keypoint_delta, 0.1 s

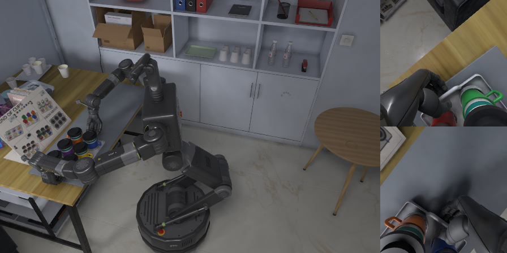R -652 1295 1410, -27 64 -72, 14 76 63, 25, tips 15 27 124, 21 67 125, 4 67 125, -12 68 122, -27 70 109. L -753 1296 1084, 19 64 74, 24 -76 60, 25, tips 15 -26 124, 21 -67 125, 4 -67 125, -12 -68 122, -28 -70 110. Base. Camera 2094, -1 66 75, 100 1 0

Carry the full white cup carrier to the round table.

R499502498499497497500504503t500500500i500500500m500500500r500500500l500501500 L501502503502498502500505496t500500500i500500500m500500500r500500500l500500500
